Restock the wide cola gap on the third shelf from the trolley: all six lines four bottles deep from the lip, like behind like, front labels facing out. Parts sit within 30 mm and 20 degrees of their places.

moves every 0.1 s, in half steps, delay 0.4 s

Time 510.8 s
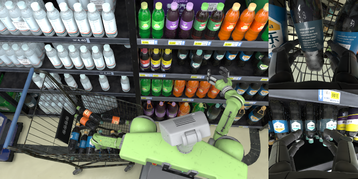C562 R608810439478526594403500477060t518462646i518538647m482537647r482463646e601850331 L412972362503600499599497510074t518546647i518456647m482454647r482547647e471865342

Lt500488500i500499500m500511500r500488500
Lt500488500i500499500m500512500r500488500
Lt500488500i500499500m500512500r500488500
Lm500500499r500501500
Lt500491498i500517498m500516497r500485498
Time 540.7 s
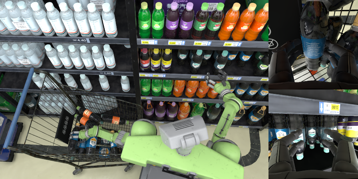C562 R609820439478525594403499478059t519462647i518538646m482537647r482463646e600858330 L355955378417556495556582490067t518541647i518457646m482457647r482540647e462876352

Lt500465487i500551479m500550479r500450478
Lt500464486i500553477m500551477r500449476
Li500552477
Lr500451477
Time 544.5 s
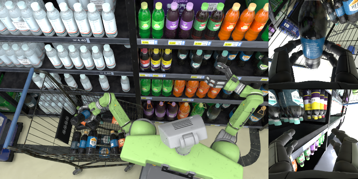C562 R596785423423502564436498423101t519441647i518559647m482559647r482442647e616843342 L393880402421555473552536423056t518534646i518462646m482463646r482534646e481869357

L604440553493518496500
L611450551497520495500
L615458548501522496500
L621470543505524495500
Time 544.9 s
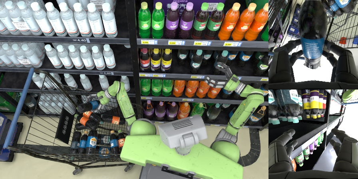C562 R597785422423501564436499423101t519441647i518559647m482559647r482442647e616843342 L408865412420555475544524414056t518534646i518462646m482463646r482534646e483865363

L624480538508524492500
L626492530511524489500
L628500524512526487500
L628508518515526483500
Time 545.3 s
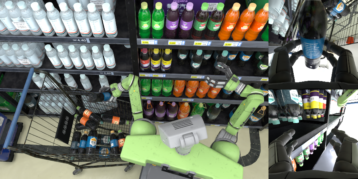C562 R597785423423501564436498423101t519441647i518559647m482559647r482442647e616843342 L435856425419557489529523407056t518534646i518462646m482463646r482534646e492861367

L627512512516526479500
L626516507517526476500
L626518503518524472500
L625520497518522465500
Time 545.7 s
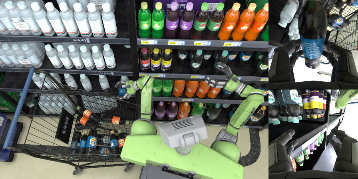C562 R597785422423501564436498423101t519441647i518559647m482559647r482442647e616843342 L458855431423563506515528405056t518534646i518462646m482463646r482534646e498860365

L626522493517522459500
L625520488514520456500
L626516487511520451500
L626510487508518448500
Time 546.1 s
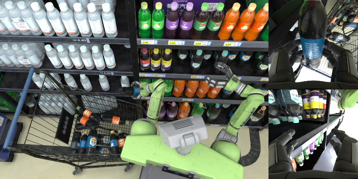C562 R597785422423501564436498423101t519441647i518559647m482559647r482442647e616843342 L485859433438574528504538408056t518534646i518462646m482463646r482534646e503858357

L625504484506516446500e493488479
L621496483503514443500e495490488
L616486484500514440500
L613474487496514439500
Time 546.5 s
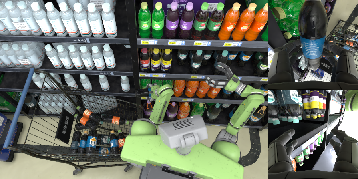C562 R597785422423501564436498423101t519441647i518559647m482559647r482442647e616843342 L515864432474586544505546412056t518534646i518462646m482463646r482534646e503856349

L608462490492512440500e506496516
L600452492491514442500e508498525
L597442495490514439500e507496527
L590432497489516441500e507490529
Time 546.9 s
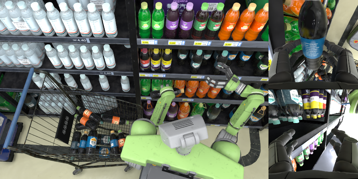C562 R597785422423501564436498423101t519441647i518559647m482559647r482442647e616843341 L541862429515588545515543411056t518534646i518462646m482463646r482534646e503854347

L581422499489516441500e506488533
L568410502487518441500e504486538
L557400503487518442500e504486545
L546392506487518442500e501484548
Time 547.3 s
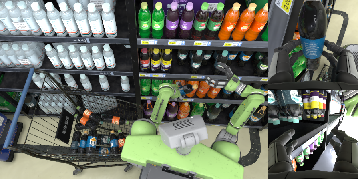C562 R597785422423501564436498423101t519441647i518559647m482559647r482442647e616843342 L560853428549579536520530407056t518534646i518462646m482463646r482534646e504853351

L537388510487518442500e500484548
L524388513489516447500e498482545
Re500502500 L511400511492514454500e498482539
L506422508493510465500t500466487i500552476r500451478
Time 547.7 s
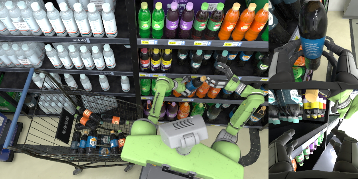C562 R597785422423501564436498423101t519441647i518559647m482559647r482442647e616843342 L575834429580556522517514402056t518534646i518462646m482463646r482534646e505850359

L503446505496506476500
L499470502498504485500
L498484499
hold
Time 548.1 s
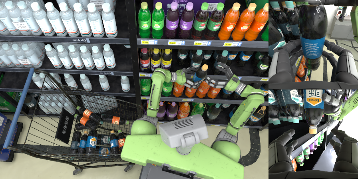C562 R597785422423501564436498423101t519441647i518559647m482559647r482442647e616843341 L581813431596526508508502400056t518534646i518462646m482463646r482534646e505847368

hold
hold
hold
R497498497
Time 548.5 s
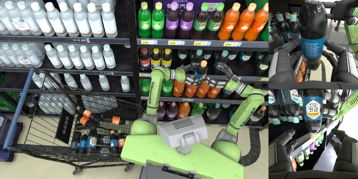C562 R597785422423501564436498423101t519441647i518559647m482559647r482442647e616843342 L581807432598518505506499400056t518534646i518462646m482463646r482534646e505845371

L495498495
R495498496
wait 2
R499498498 L499496498
R496500499t500504500i500498500m500499500r500502500
R480504511501502498500t500510500i500492500m500494500r500507500
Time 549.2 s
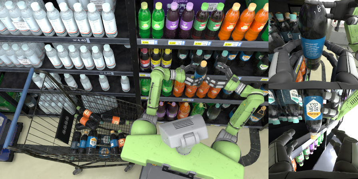C562 R597785422423501564436498423101t519441647i518559647m482559647r482442647e616843342 L581807432598518506506500400056t518534646i518462646m482463646r482534646e505846371

R461508522499504496500t500512500i500488500m500490500r500511500
R452508531499504496500i500488500m500490500r500511500
R454506531499502496500t500505500i500488500m500490500r500511500
R461502529i500488500m500490500r500511500
R469500523t500504500i500488500m500489500r500512500
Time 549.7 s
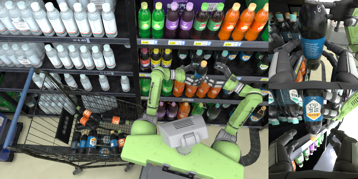C562 R593786425424502565435499424085t519451647i518552647m482553647r482448647e614844343 L581807432598518505506500400056t518534646i518462646m482463646r482534646e505846371

R482500512t500506500i500488500m500489500r500512500
Rt500508500i500501500m500488500r500512500
Rt500511500m500488500r500512500
Rm500487500r500513500
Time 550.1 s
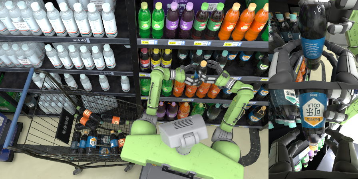C562 R585787432424504565435500424066t519456647i518538647m482541647r482462647e610843346 L581807432598518506506499400056t518534646i518462646m482463646r482534646e505846371

Rt500498499m500487499r500513499
Rt500502499i500498500m500496499r500506499
Rt500517496i500478496m500480492r500518492
Rt500531491i500459487m500462481r500537480
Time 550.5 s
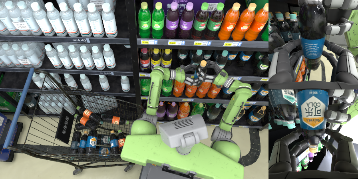C562 R584787432424504565435500424060t519464647i518540647m482529647r482474647e610843346 L581807432598518505506499400056t518534646i518462646m482463646r482534646e505846371

Rt500539485i500447477m500451470r500547469
hold
Ri500449478m500454472r500544472
hold
R497498497
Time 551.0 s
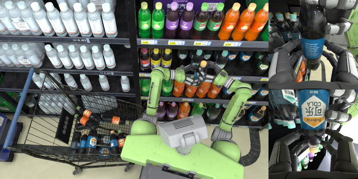C562 R584787432424504565435500424056t519466646i518538646m482524646r482480646e610843346 L581807432598518505506500400055t518534646i518462646m482463646r482534646e505846371

R497496497
R499492498
R499490496
hold
hold
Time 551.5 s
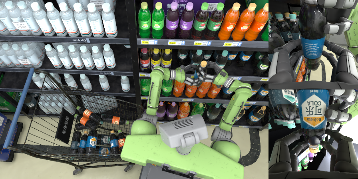C562 R584787432424504565435500424055t519467646i518537646m482523646r482481646e610843346 L581807432598518505505500400055t518534646i518462646m482463646r482533646e505846371

R497494497
hold
L499496498m500551477r500452479
hold
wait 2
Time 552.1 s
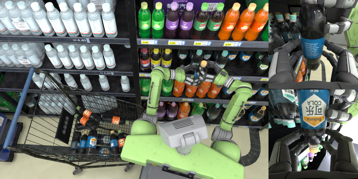C562 R584786432424505565435500424055t519467646i518538646m482523646r482481646e610843347 L581807432598517505505500400055t518534646i518462646m482463646r482534646e505845371

L499500496t500471490i500546482m500545482r500458484
Lt500487497i500521496m500520496r500481496
Lt500501500i500500501m500500501r500500501
Lt500501500i500499500m500499500r500501500
Lt500501500i500499500m500499500r500501500
L501500498t500501500i500499500m500499500r500501500
Lt500504500i500497500m500497500r500504500
Lt500511501i500491500m500491500r500512500
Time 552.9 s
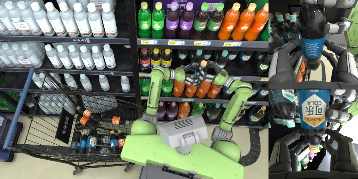C562 R584786432424505565435500424055t519467646i518538646m482523646r482481646e610843347 L581807432598518505505500400058t518535646i518461647m482462647r482535647e505845371

Rt499537485m500455473r500543474 Lt500516500i500486499m500484499r500518499
Lt500517501i500484500m500483500r500518500
Lt500516500i500483500m500483500r500517500
Lt500516500i500483500m500484500r500516500
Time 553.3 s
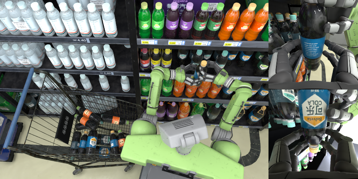C562 R584786432424504565435500424055t519467646i518538646m482523646r482481645e610843347 L581807432598517505506500400066t518539646i518457647m482458647r482539647e505845371

Lt500516500i500486500m500486500r500515500
Lt500509500i500493500m500493500
Li500498500m500498500
hold
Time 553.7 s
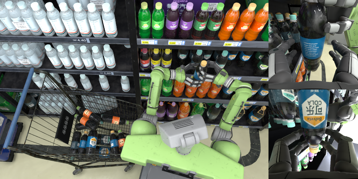C562 R584786432424504565435500424055t519467646i518538646m482523646r482481645e610843347 L581807432598517505506500400108t518561647i518437647m482437647r482561647e505845371

hold
hold
L497498497
L483496495
